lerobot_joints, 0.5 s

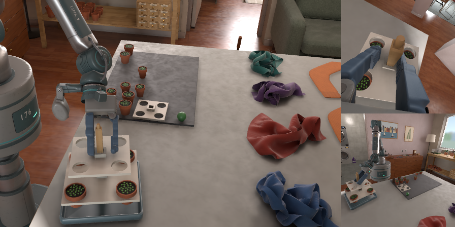R joints 13 32 114 -89 37 -50, 584 -285 1018, 29 -68 -67, -92 -40 2, 42. Torso joints 225. Base. Camera 960 -966 1679, -21 79 -57, 96 29 5
{"j1.pos": 13.4, "j2.pos": 32.1, "j3.pos": 113.6, "j4.pos": -88.8, "j5.pos": 36.7, "j6.pos": -50.2, "grip.pos": 46, "t1.pos": 224.7, "forward.pos": 0.0, "left.pos": 0.0, "turn_left.pos": 0.0}

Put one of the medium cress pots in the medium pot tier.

{"j1.pos": 11.7, "j2.pos": 19.5, "j3.pos": 115.2, "j4.pos": -64.2, "j5.pos": 40.9, "j6.pos": -71.9, "grip.pos": 46, "t1.pos": 224.7, "forward.pos": 0.0, "left.pos": 0.0, "turn_left.pos": 0.0}
